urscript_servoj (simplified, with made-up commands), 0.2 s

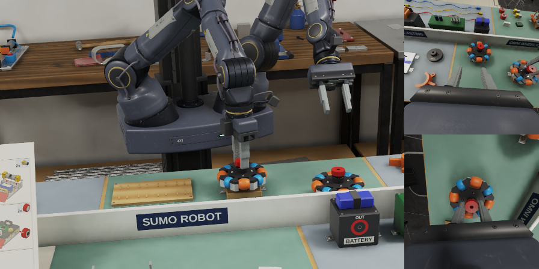R joints -57 69 -60 76 39 67 84, 523 9 83, 0 1 -100, 99 11 0, 31. L joints 43 8 33 125 17 -1 131, 497 273 177, 75 -14 -65, -18 -98 0, 45. Torso joints 523. Base. Camera 1892 -384 717, -91 20 -37, 23 97 -5
right: servoj([-0.9893, 1.1980, -1.0436, 1.3282, 0.6766, 1.1691, 1.4691])
right: rq_move(184)
left: servoj([0.7542, 0.1421, 0.5744, 2.1749, 0.2898, -0.0114, 2.2948])
left: rq_move(152)
set_torso([0.523])
set_base([0.000, 0.000, 0.0000])

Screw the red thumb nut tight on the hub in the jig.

right: servoj([-0.9976, 1.2066, -1.0627, 1.3298, 0.6942, 1.1781, 1.5059])
right: rq_move(197)
left: servoj([0.7519, 0.1400, 0.5725, 2.1743, 0.2908, -0.0093, 2.2953])
set_base([0.000, 0.000, 0.0001])
